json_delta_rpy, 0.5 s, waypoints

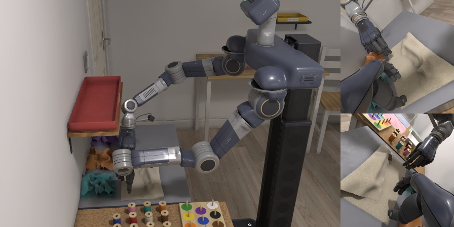R 568 -62 47, 9 2 -100, 1 100 2, 42, tips 15 18 125, 24 76 126, 7 76 125, -10 40 66, -22 39 60. L 568 124 46, 1 -4 -100, 0 100 -4, 42, tips 15 -18 124, 24 -75 125, 6 -75 125, -10 -40 66, -21 -38 59. Base. Camera 508 1289 942, -8 -89 -44, -100 9 0

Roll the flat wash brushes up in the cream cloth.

{"right": {"position": {"x": 10.5, "y": -6.2, "z": -2.2}, "rotation": {"roll": -0.5, "pitch": 0.9, "yaw": 0.7}, "grip": 0.45, "thumb": {"thumb_x": 0.1, "thumb_y": -0.6, "thumb_z": 0.0}, "index": {"index_x": 0.0, "index_y": 0.6, "index_z": 0.0}, "middle": {"middle_x": 0.0, "middle_y": 0.6, "middle_z": 0.0}, "ring": {"ring_x": 0.0, "ring_y": -0.1, "ring_z": -0.1}, "little": {"little_x": 0.2, "little_y": 0.0, "little_z": 0.1}}, "left": {"position": {"x": 16.6, "y": 6.6, "z": -0.3}, "rotation": {"roll": 0.1, "pitch": -3.2, "yaw": 0.4}, "grip": 0.46, "thumb": {"thumb_x": 0.0, "thumb_y": 0.3, "thumb_z": 0.0}, "index": {"index_x": 0.0, "index_y": -0.6, "index_z": 0.0}, "middle": {"middle_x": 0.0, "middle_y": -0.9, "middle_z": 0.0}, "little": {"little_x": 0.0, "little_y": -0.5, "little_z": -0.3}}}
